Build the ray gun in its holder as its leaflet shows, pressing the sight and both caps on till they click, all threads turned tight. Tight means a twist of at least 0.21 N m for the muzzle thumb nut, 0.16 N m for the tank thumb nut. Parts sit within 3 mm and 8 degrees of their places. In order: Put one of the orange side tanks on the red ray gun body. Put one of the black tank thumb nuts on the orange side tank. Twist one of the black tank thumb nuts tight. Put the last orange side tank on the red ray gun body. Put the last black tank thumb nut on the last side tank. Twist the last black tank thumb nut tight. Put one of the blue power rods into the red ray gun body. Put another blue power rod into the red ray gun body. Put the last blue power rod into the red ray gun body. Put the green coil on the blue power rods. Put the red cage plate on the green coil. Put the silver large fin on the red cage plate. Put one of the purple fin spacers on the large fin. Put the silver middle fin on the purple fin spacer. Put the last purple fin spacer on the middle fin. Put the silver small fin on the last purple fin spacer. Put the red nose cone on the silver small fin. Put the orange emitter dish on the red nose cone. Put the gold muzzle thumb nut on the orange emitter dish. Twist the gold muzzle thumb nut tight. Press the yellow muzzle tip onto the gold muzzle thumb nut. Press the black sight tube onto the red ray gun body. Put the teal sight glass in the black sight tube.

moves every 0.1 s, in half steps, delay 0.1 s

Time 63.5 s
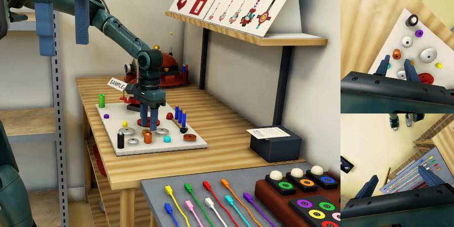C519 R462524404500600501520499598110e418480343 L488611541499600501438499579040e435524583

L500506500
L500500500
hold
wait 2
L498510501
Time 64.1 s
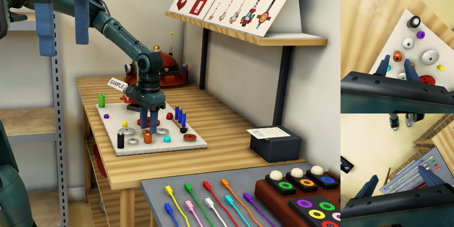C519 R462524404500600501520499598110e418480343 L488612540499600501438499579040e435524583

L498520501
L497528500
L500530500
L499524498
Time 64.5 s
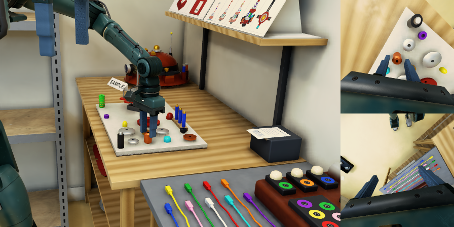C519 R462524404500600501520499598110e418480343 L487617540499600501438499579040e436527582

L500514500
L500506500
hold
hold
